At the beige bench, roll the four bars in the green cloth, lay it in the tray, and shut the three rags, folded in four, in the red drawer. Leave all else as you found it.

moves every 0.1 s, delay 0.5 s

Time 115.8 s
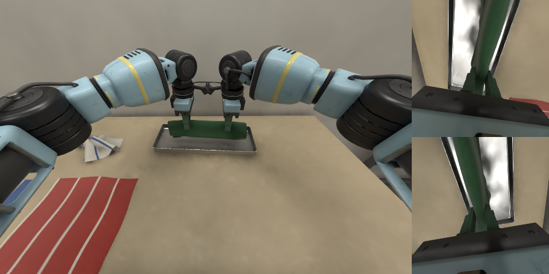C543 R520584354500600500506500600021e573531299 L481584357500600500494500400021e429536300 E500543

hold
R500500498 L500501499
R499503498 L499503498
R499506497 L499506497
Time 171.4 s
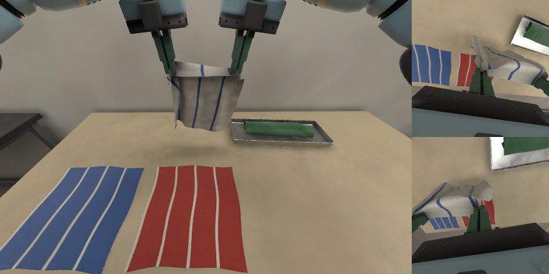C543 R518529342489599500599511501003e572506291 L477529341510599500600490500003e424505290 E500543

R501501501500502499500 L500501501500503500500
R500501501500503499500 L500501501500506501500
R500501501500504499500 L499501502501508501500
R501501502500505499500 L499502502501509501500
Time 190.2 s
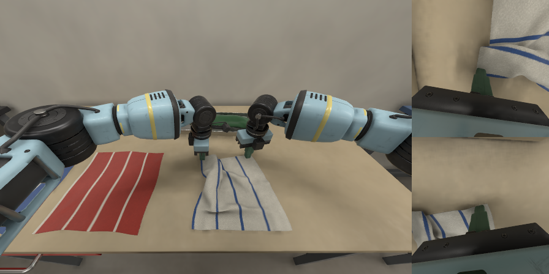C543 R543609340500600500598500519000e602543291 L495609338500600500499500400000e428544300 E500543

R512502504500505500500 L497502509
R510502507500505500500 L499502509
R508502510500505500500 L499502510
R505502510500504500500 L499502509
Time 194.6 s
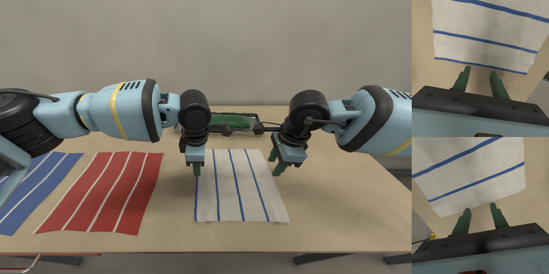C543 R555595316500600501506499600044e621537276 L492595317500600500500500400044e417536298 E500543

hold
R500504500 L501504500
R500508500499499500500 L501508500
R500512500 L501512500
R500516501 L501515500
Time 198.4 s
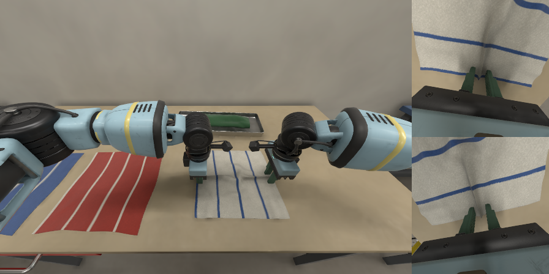C543 R555609315500600500500500600024e621544277 L494608315500600500500500400024e419542299 E500543

R500503500499500500495 L500504500500501500496
hold
hold
hold
R501503501500500500496 L499504500500500500495
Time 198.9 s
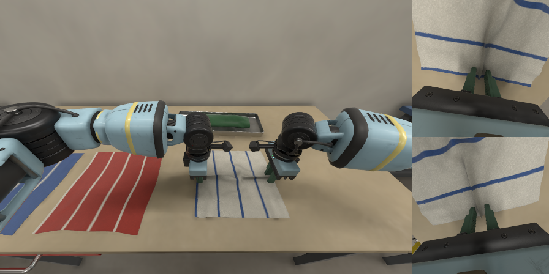C543 R555609315500600500500500600020e621544277 L494608315500600500500500400020e419542299 E500543

hold
hold
R500503500
R500503500500500500494 L499504501499500501494
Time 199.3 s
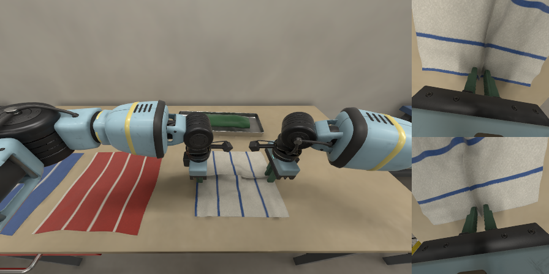C543 R555609315500600500500500600016e621544277 L494608315500600500499500400016e419542299 E500543

R501503500500500500494 L499504501499500501494
L500504500500500500500
hold
hold
hold
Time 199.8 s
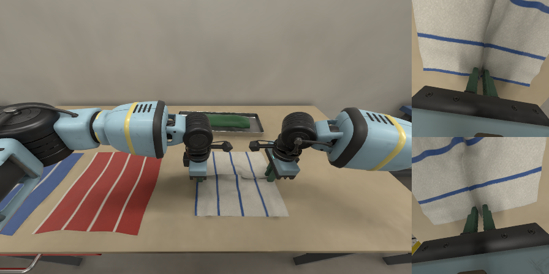C543 R555609315500600500500500600006e621544277 L494608315500600500499500400006e419542299 E500543

hold
hold
hold
hold
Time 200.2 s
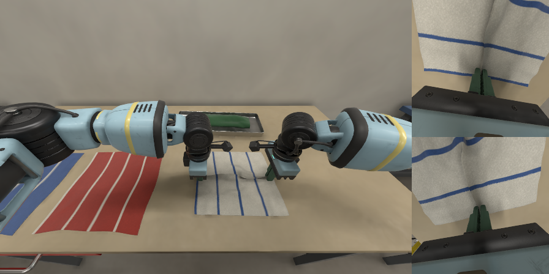C543 R555609315500600500500500600003e621544277 L494608315500600500499500400003e419542299 E500543

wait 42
R501497500e500494500 L499499500
R501491500 L499492500
R501482501 L499482500
R500475500 L499475500
R498470500 L497471501e497481498
R497469501 L495469501
R493468502 L492468502
R490469503499500499500 L489470503
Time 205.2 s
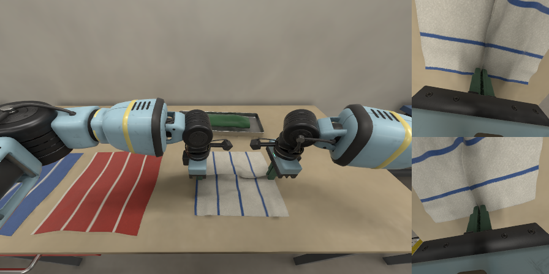C543 R556605315500600500500500600003e621541276 L494604315500600500499500400003e419540298 E500543

R488470505 L488470505
R486472506 L486472506499499500500
R483475508 L483475509
R481478511 L480478512
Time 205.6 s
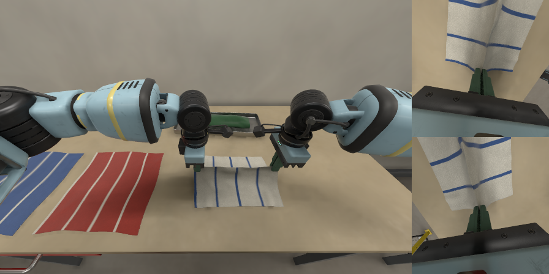C543 R554591316500600500500500600003e620536277 L491591316500600500499500400003e416533297 E500543

R481482512 L481482512
R484486510e484489509 L484486510e492491495
R489491507 L489490507
R494494504 L494494504
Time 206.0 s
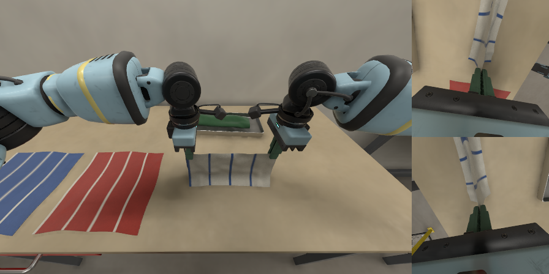C543 R548579319500600499500501600003e614530281 L485579319500600500500500400003e411528295 E500543

L498497502
R500499501 L499499501
hold
R500500500
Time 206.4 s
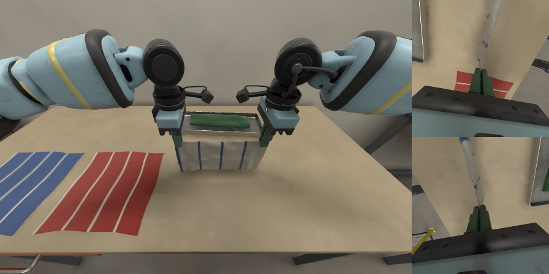C543 R541572323501600499500501600003e607526286 L478572323500600499500499400003e407525293 E500543

hold
hold
hold
hold
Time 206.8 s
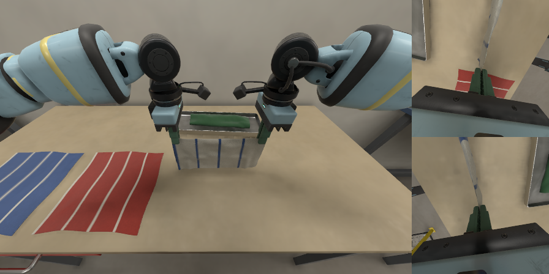C543 R540571323500600499500501600003e606525286 L477571324500600499500499400003e407524293 E500543

hold
hold
hold
hold
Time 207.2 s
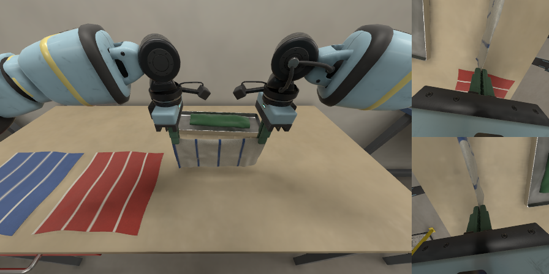C543 R540571323500600499500501600003e606525286 L477571324500600499500499400003e407524293 E500543

hold
hold
hold
hold
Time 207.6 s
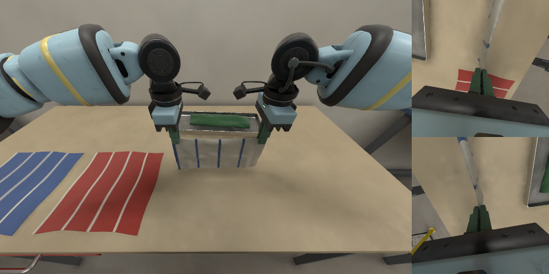C543 R540571323500600499500501600003e606525286 L477571324500600499500499400003e407524293 E500543

hold
hold
R500500505 L500501505
R500501510 L500501510
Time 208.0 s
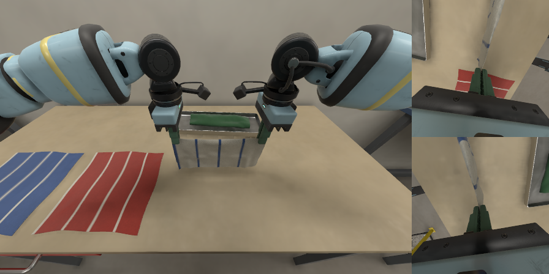C543 R540571323500600499500501600003e606525286 L477571324500600499500499400003e407524293 E500543

R500502516 L501501516
R499501522 L501501522501500500500
R499501526501500500500 L500501527
R500502528 L500501529
R500502529 L501501529
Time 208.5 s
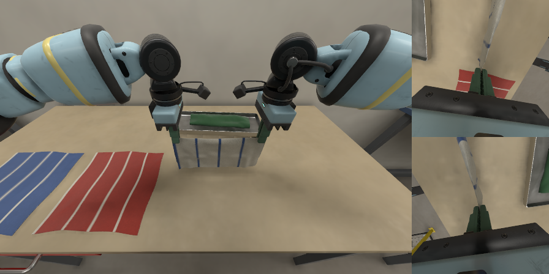C543 R540571326500600499500501600003e605526287 L477571326500600499500499400003e408525293 E500543

R499502529 L501501529501501500500e518499505
R500503527 L500502528
R500505523501501501500 L500504524
R500511511502501501500 L501512511502500500500
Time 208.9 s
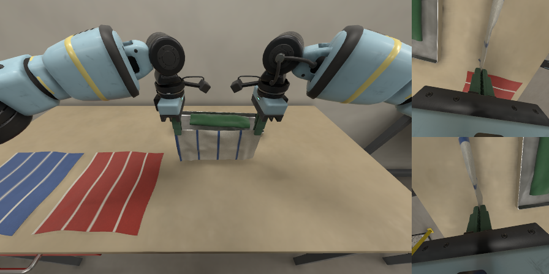C543 R540572336500600500500500600003e600527290 L477572337500600500500500400003e413526295 E500543

R500518497503500500500e507503498 L500519497503500500500
R500519486505500500500e517504494 L499520485504500500500
R500517480506500500500 L499518479506500500500
R500518478507500500500 L500517478507500500500
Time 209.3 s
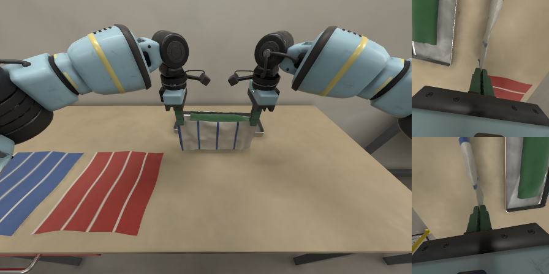C543 R540573348500600500501500600003e593528293 L477573349500600500499500400003e421527297 E500543

R500517479508500500500 L500517479508500500500
R500518479508500500500 L500519479508500500500
R500518479508500500500 L500519479508500500500e485503495
R500518479508500501500 L500518479508500500500e486502495
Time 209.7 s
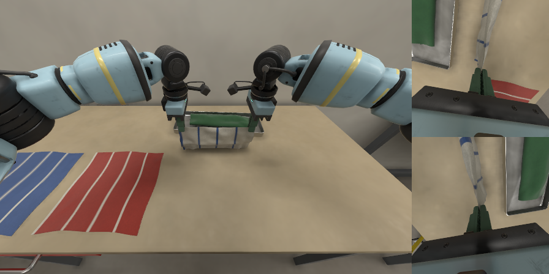C543 R540581343500600506501494600003e599530291 L477581344500600507499507400003e414530296 E500543

R500518479508500501500 L500517479508500500500e488505496
R500518480509500500500 L499517479509500500500e491507497
R499516480510500500500 L499517480509500500500e492504497
R500517479509500500500 L499517480509500499500
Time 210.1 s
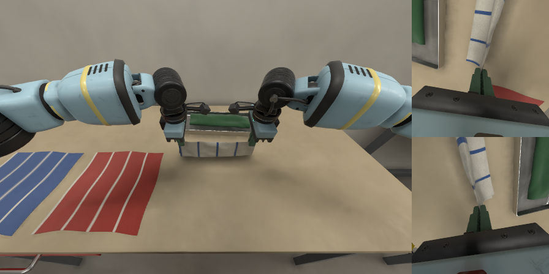C543 R540589334500598519501481598003e607533287 L477589335499598519499519402003e407532294 E500543

R500516479509500500500 L500517479509500500500
R500516478509500500500 L500515478509500500500
R500512478509500500500 L500512478509500500500
R500510480507500500500 L499511479507500500500
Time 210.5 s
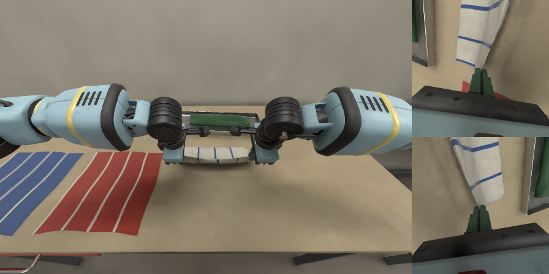C543 R540598325500594533501467594003e612537284 L477597326499594533499533406003e402535293 E500543

R500508483506500500500 L500508482506500500500
R500506488504500500500 L500506488504500500500
R501503493503500500500 L500503493503500500500
R500502496 L500502497
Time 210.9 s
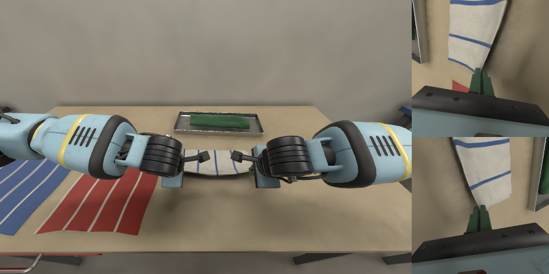C543 R540604316500589546501454589003e615542282 L477604316500589546500546411003e402539293 E500543

L500501499
hold
hold
R500499500500500499511 L500499500500500500511
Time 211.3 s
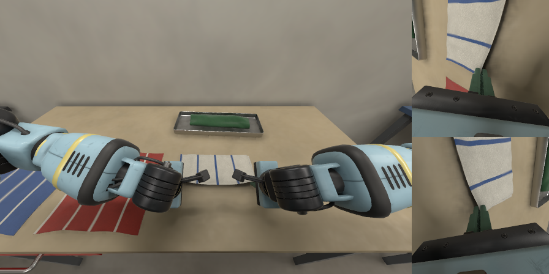C543 R540607310499585552501448585003e615545282 L477607310500585553500553415003e403542294 E500543

R500498499 L500498499
hold
L500499500
R501500500
hold
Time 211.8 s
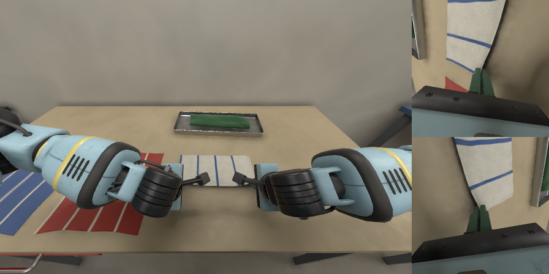C543 R540607310500585553500447585004e615545282 L477607310500585553500553415006e403542294 E500543

R500500500
hold
hold
R500499498499500501503 L500500498498500500503
R500499496497500501500 L500499495497500500500e501496500
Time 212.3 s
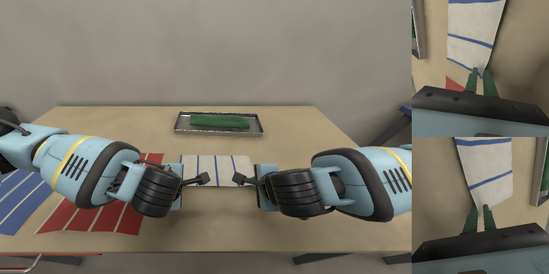C543 R540607309500585553500447585014e615545282 L477606310500585553500553415014e403542294 E500543

R500499495495500500500 L500499494495500500500e499495500
R500498494493500500500e498492501 L500499493493501500500
R500498493492500500500 L500498493492500500503
R499498491491500500500 L500498492491500500500
R500499490491500500500 L500499490491500501500
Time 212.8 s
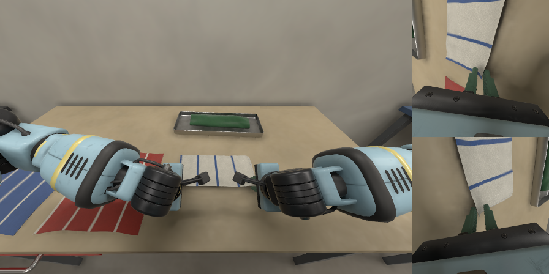C543 R540606309500586551501449586017e616545281 L477606309500586551500551414014e403541294 E500543

R500498490491500500513 L500498490491500500513
R500496491490500500500 L500496490490500500500
R500493492490500500500 L500493491490500500500
R500486495491500500500 L500486495491500500500
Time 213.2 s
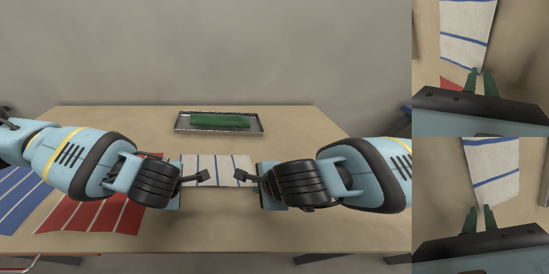C543 R540604305500592540501460592017e616541281 L477605305500592540499540408017e402539293 E500543

R500479498491500500500 L500479499491500500500
R501476499491500500500 L500475499491500500500
R501475499491500499500 L500475499491500500500e501486498
R500478499492500500500 L500479500492500501500e501487499
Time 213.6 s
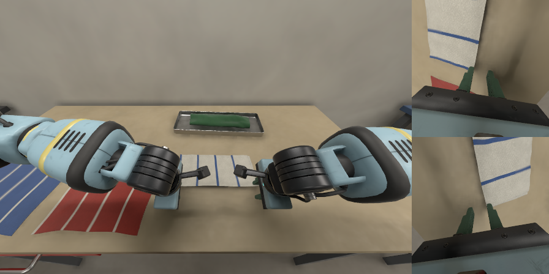C543 R540603301500596526501474596030e616539281 L477603301500597526499526403030e401538292 E500543

R499483500493500500500 L500483500494500500500e501491499
R500489500495500500500 L500488499495500500500
R500492500497500500500 L500492500497500500500
L500497500
